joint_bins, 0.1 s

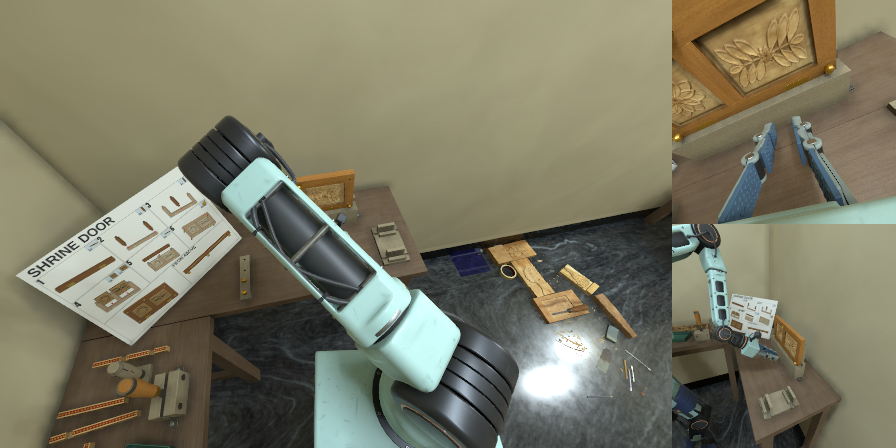R joints -50 65 -24 133 10 -61 -141, 512 153 80, 79 14 -59, 8 -99 -12, 25. Torso joints 427. Base. Camera -6 133 795, 60 -2 -80, -3 -100 0

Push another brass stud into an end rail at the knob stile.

125 118 132 125 124 150 129 47 128 128 128 128
